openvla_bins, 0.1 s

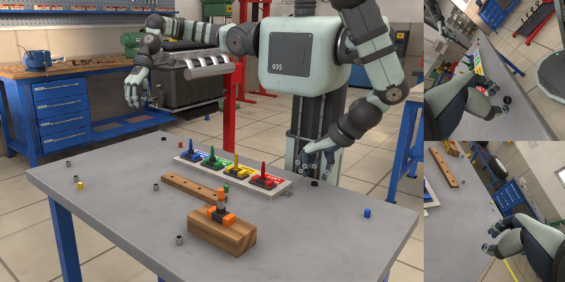R -230 -118 1094, 1 94 34, -46 30 -84, 21, tips 12 22 104, 19 56 105, 6 57 105, -8 34 55. L 264 83 882, 0 94 33, 85 18 -50, 34, tips 13 -16 104, 20 -62 105, 5 -63 105, -9 -34 55. Base. Camera 411, 0 -94 -34

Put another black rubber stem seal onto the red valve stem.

128 128 128 128 128 128 68 128 128 128 128 128 128 128 128 128 128 128 128 128 130 129 128 128 128 107 128 127 128 128 129 128 128 128 128 128 128 128 128 128 128
